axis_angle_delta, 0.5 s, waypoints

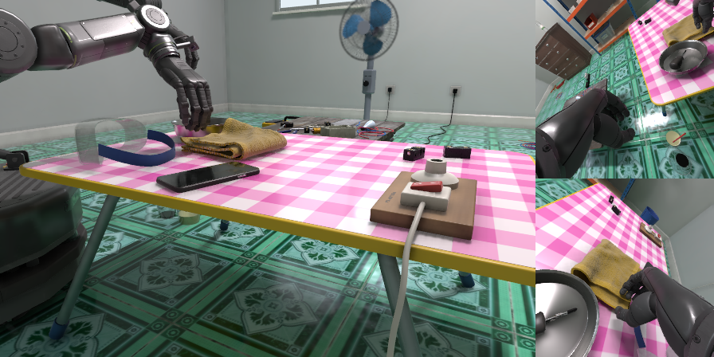R 537 -111 383, 0 0 -100, 60 -80 0, 23, tips 15 29 124, 21 67 125, 4 67 125, -12 67 122, -28 70 109. L 535 293 493, 0 -1 -100, -87 50 0, 23, tips 15 -28 124, 21 -66 125, 4 -66 125, -13 -66 122, -27 -68 110. Camera 479 -911 492, 25 92 -28, 96 -27 -1

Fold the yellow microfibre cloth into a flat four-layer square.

right position: -0.4 0.3 -2.7; rotation: 0.78 0.60 0.19 0.1; gripper: 2.5; thumb: 0.0 -0.2 0.0; index: 0.0 -0.1 0.0; middle: 0.0 0.1 0.0; ring: 0.0 0.0 0.0; little: 0.0 0.0 0.0
left position: 0.0 0.0 0.0; gripper: 2.3; thumb: 0.0 0.0 0.0; index: 0.0 0.0 0.0; middle: 0.0 0.0 0.0; ring: 0.0 0.0 0.0; little: 0.0 0.0 0.0
